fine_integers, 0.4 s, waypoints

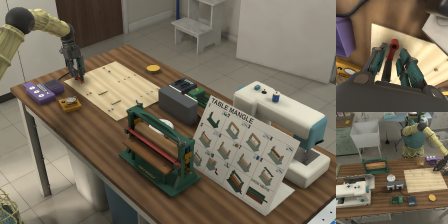R 797 109 55, -1 -26 -97, 100 -2 0, 35. Base. Camera -195 -1751 1204, 55 62 -57, 74 -67 -1
79654,10947,5456,21035,20646,-2804,3502,0,0,0

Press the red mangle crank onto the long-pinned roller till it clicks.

79650,10981,3417,21033,20644,-2808,3501,4,0,0
